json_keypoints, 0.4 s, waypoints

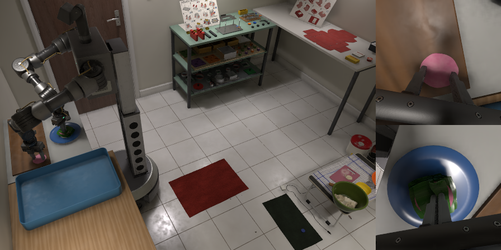R 319 33 44, 5 5 -100, 71 71 7, 3. L 492 200 26, 0 0 -100, -88 47 0, 47. Base. Camera 185 1646 1376, -31 -67 -67, -91 42 1
{"right": {"points": [313.3, 27.1, 163.9, 310.9, 25.3, 43.4, 327.1, 41.4, 45.0]}, "left": {"points": [492.6, 199.8, 146.4, 462.5, 215.3, 26.5, 521.7, 183.8, 26.3]}, "base": [0.0, 0.0, 0.000]}

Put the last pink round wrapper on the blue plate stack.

{"right": {"points": [318.4, 33.4, 161.4, 309.7, 25.1, 41.4, 326.9, 42.2, 41.4]}, "left": {"points": [492.4, 199.4, 144.4, 462.3, 214.9, 24.5, 521.4, 183.5, 24.3]}}
